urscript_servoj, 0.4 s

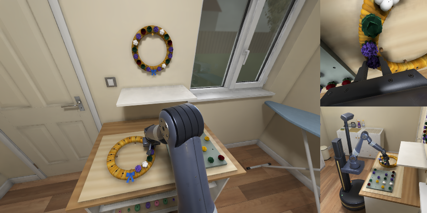R joints -15 35 94 -9 31 21, 549 108 64, 35 0 -94, -1 100 0, 35. Torso joints 421. Base. Head -10 30. Camera 29 138 692, 85 -15 -50, -17 -98 0
servoj([-0.2536, 0.6151, 1.6480, -0.1639, 0.5366, 0.3724])
rq_move(175)
set_torso([0.421])
set_base([0.000, 0.000, 0.0000])
set_head([-0.1750, 0.5238])

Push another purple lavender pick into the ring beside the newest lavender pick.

servoj([-0.2498, 0.6165, 1.6404, -0.1454, 0.5558, 0.3539])
rq_move(147)
set_torso([0.420])
